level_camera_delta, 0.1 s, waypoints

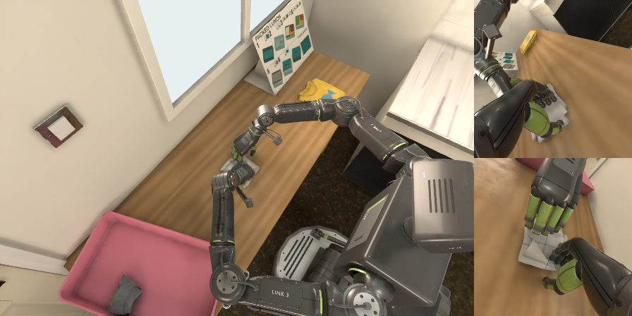R 35 963 550, 6 100 4, -83 7 -55, 37, tips 15 21 125, 21 73 125, 4 72 125, -12 73 121, -28 75 109. L 19 947 427, -10 99 13, -71 2 -70, 41, tips 15 -19 124, 21 -75 125, 4 -75 125, -12 -76 121, -28 -78 109. Base. Camera 980, -1 87 49, 100 1 0

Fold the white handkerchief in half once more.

R501503500501501499502t500500500i500504501m500501501r500500500l501500499 L502517503500501499501t500501500i500500500m500500500l499500500 B500499500
